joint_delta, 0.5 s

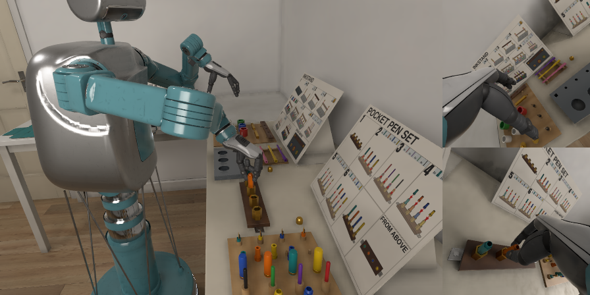R joints 93 35 -108 121 -139 94 -58, 471 -169 67, 3 -2 -100, 87 -50 4, 2, tips 15 34 124, 16 58 126, 7 44 64. L joints 51 48 -23 143 52 -115 56, 409 238 225, 0 0 -100, -100 0 0, 96, tips 15 12 123, 21 -106 124, 4 -106 125. Torso joints 286. Base. Camera 388 -909 492, 0 92 -40, 100 -3 -7

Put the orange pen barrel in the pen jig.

R491498494493489493504498t501509497i501492498m500500500 B500500500
